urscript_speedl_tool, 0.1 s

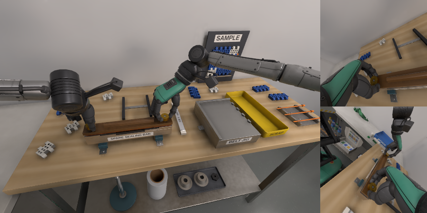R 28 350 380, 0 100 0, -95 0 -31, 21, tips 16 29 124, 23 64 124, 6 66 125, -10 43 56, -22 42 51. L -217 352 333, 1 100 1, 54 0 -84, 20, tips 17 -30 124, 24 -64 125, 6 -67 125, -10 -42 56, -22 -42 51. Base. Head -12 31. Camera 1298, 2 63 78, 100 -3 0

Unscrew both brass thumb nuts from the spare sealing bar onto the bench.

speedl(in_tool([-0.007, 0.002, 0.000, 0.06, 0.02, -2.02]), a=5) # right
rq_move(239) # right
set_thumb([0.000, 0.000, 0.000]) # right
set_index([0.000, 0.000, 0.000]) # right
set_middle([0.000, 0.000, 0.000]) # right
set_ring([0.000, 0.000, 0.000]) # right
set_little([0.000, 0.000, 0.000]) # right
speedl(in_tool([0.000, 0.000, 0.000, -0.04, 0.08, -2.06]), a=5) # left
rq_move(240) # left
set_thumb([0.000, 0.000, 0.000]) # left
set_index([0.000, 0.000, 0.000]) # left
set_middle([0.000, 0.000, 0.000]) # left
set_ring([0.000, 0.000, 0.000]) # left
set_little([0.000, 0.000, 0.000]) # left
set_base([0.000, 0.000, 0.00])
set_head([0.00, 0.00])
